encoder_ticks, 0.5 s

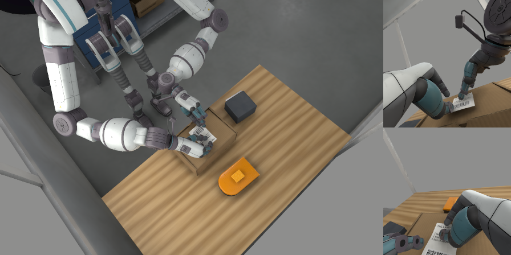R joints 45 34 -34 99 53 -47 46, 753 -67 120, 2 71 -70, 100 0 3, 4, tips 25 39 153, 25 71 153, 9 55 86. L joints 56 29 -77 115 -41 -83 94, 671 -30 141, 75 -5 -66, -66 -18 -73, 5, tips 21 -40 153, 24 -76 155, 8 -54 93. Torso joints 517. Base. Camera 1055 -359 1287, -32 23 -92, 68 73 -5
2563,2434,1667,3178,2656,1511,2575,4,25,39,153,25,71,153,9,55,86,2680,2374,1174,3355,1586,1104,3122,5,21,-40,153,24,-76,155,8,-54,93,517,0,0,2048

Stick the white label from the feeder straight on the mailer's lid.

2562,2431,1665,3174,2650,1515,2573,0,21,44,152,24,72,153,9,55,86,2675,2374,1173,3346,1579,1111,3129,5,21,-40,153,24,-76,155,8,-54,93,517,0,0,2048
